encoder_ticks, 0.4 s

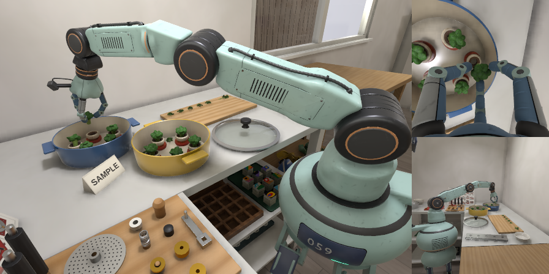R joints 79 62 27 11 67 61, 141 -775 110, 7 -38 -92, -78 -60 19, 37, tips 0 -26 145, 23 13 146, -23 13 146. Torso joints 154. Base. Camera 481 -28 395, -71 -52 -48, -57 82 -4
2951,2751,2353,2170,2807,2743,37,0,-26,145,23,13,146,-23,13,146,154,0,0,2048

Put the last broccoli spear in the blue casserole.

2946,2792,2347,2178,2796,2697,22,0,-24,145,18,11,144,-18,11,144,154,0,0,2048
